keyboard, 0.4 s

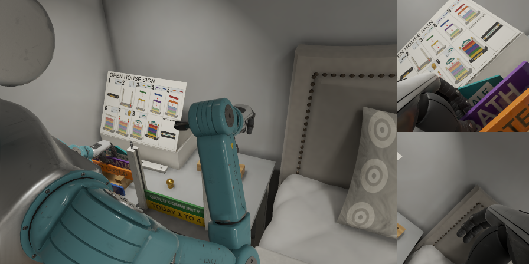R 81 432 611, 17 95 27, 49 -32 81, 49, tips 15 15 124, 24 78 125, 7 78 126. L -412 788 1012, 17 91 37, -39 41 -83, 7, tips 15 -34 124, 24 -56 126, 6 -57 125. Base. Camera 1613, -3 55 83, 100 6 0

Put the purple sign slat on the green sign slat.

L> r18 x7 thumb 1 -9 -3 index -1 4 -2 middle 0 5 -1
